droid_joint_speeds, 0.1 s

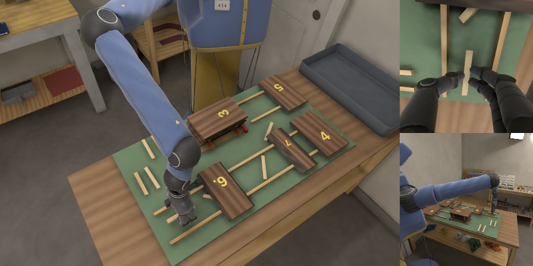R joints 105 30 -125 72 -67 20 105, 940 -330 53, 0 -1 -100, 90 45 -1, 8, tips 0 -15 175, 15 16 177, -15 15 178. Torso joints 706. Base. Camera 1326 -326 1032, -59 9 -80, 14 99 1

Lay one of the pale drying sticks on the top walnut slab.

[0.35, 0.19, -0.13, 0.78, 0.08, -0.07, -0.38, 1.00, 0.000, 0.000, 0.000, 0.000, 0.000, 0.000, 0.000, 0.000, 0.000, -0.001, 0.000, 0.000, 0.00]
